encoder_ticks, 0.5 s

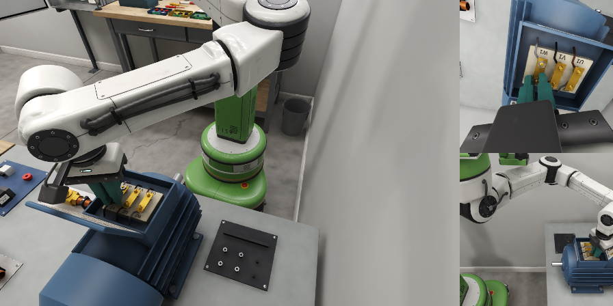R joints -62 83 99 101 -81 -83 110, 767 78 260, 0 0 -100, -50 86 0, 10. Torso joints 561. Base. Camera 928 402 664, -64 -27 -71, -39 92 0
1340,2990,3170,3197,1126,1104,3298,10,561,0,0,2048

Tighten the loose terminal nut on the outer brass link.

1340,2990,3169,3197,1125,1103,3298,25,562,0,0,2048
